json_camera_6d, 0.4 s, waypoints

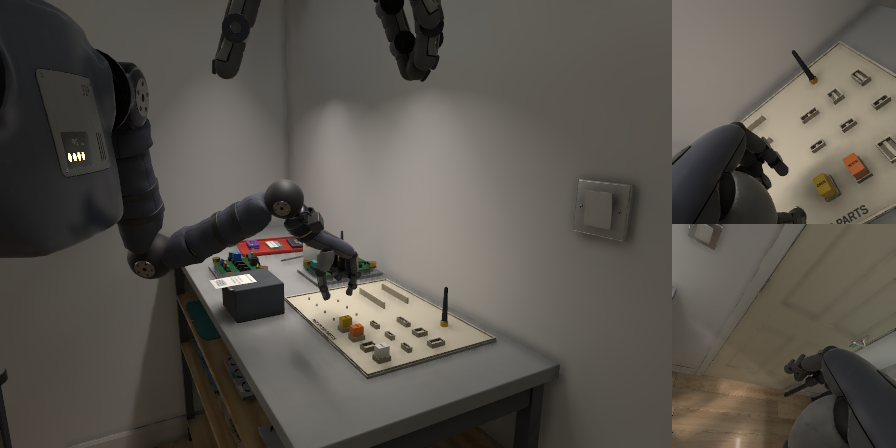R -9 -104 288, 0 98 21, 100 -2 6, 96, tips 15 -12 123, 21 106 124, 4 106 125, -13 107 122, -28 104 102. L 4 136 925, 0 98 22, -89 10 -44, 21, tips 15 -21 124, 15 -72 125, 7 -44 74, -10 -40 66, -21 -39 60. Base. Camera 414, 0 -98 -21
{"right": {"position": [-0.009, -0.104, 0.288], "rotation": [-0.064, -0.214, 0.975, 0.998, -0.018, 0.061], "gripper": 0.096, "thumb": [0.015, -0.012, 0.123], "index": [0.021, 0.106, 0.124], "middle": [0.004, 0.106, 0.125], "ring": [-0.013, 0.107, 0.122], "little": [-0.028, 0.104, 0.102]}, "left": {"position": [0.004, 0.136, 0.925], "rotation": [0.449, 0.193, -0.872, -0.893, 0.099, -0.438], "gripper": 0.021, "thumb": [0.015, -0.021, 0.124], "index": [0.015, -0.072, 0.125], "middle": [0.007, -0.044, 0.074], "ring": [-0.010, -0.040, 0.066], "little": [-0.021, -0.039, 0.060]}, "base": [0.000, 0.000, 0.000]}

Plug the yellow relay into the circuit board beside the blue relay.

{"right": {"position": [-0.010, -0.104, 0.288], "rotation": [-0.064, -0.215, 0.975, 0.998, -0.017, 0.062], "gripper": 0.096, "thumb": [0.015, -0.012, 0.123], "index": [0.021, 0.106, 0.124], "middle": [0.004, 0.106, 0.125], "ring": [-0.013, 0.107, 0.122], "little": [-0.028, 0.104, 0.102]}, "left": {"position": [0.017, 0.157, 0.911], "rotation": [0.427, 0.192, -0.884, -0.904, 0.118, -0.411], "gripper": 0.021, "thumb": [0.015, -0.021, 0.124], "index": [0.015, -0.072, 0.125], "middle": [0.007, -0.044, 0.074], "ring": [-0.010, -0.041, 0.065], "little": [-0.021, -0.039, 0.060]}, "base": [0.000, 0.000, -0.001]}
